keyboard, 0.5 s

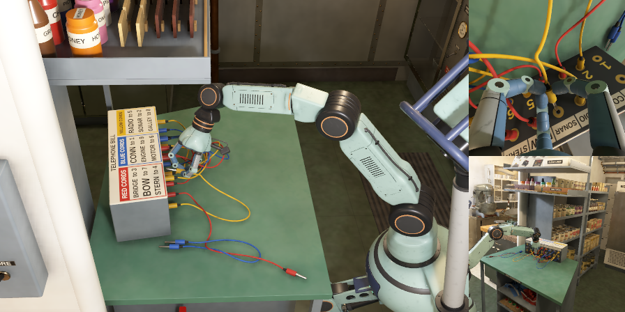R -135 1033 1121, -37 87 -34, -52 -49 -70, 7, tips 0 -10 131, 9 11 134, -10 -3 130. Base. Camera 1112, 1 65 76, 100 -2 0

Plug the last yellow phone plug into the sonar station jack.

> a13 r2 s2 q2 x7
